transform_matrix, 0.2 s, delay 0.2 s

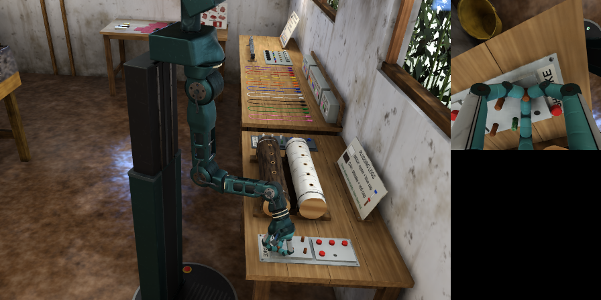R 412 -51 24, 0 0 -100, -83 56 0, 9, tips 0 -12 137, 11 6 137, -11 7 137. Base. Camera 533 -1090 1063, -27 81 -51, 94 35 5
matrix: -0.559 -0.829 0.004 0.412 -0.829 0.559 0.001 -0.051 -0.003 -0.003 -1.000 0.024; gripper: 0.009; thumb: 0.000 -0.012 0.137; index: 0.011 0.006 0.137; middle: -0.011 0.007 0.137
base: 0.000 0.000 0.000

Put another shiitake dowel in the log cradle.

matrix: -0.559 -0.829 0.004 0.412 -0.829 0.559 0.001 -0.051 -0.003 -0.003 -1.000 0.029; gripper: 0.000; thumb: 0.000 -0.007 0.132; index: 0.003 0.001 0.130; middle: -0.003 0.002 0.130
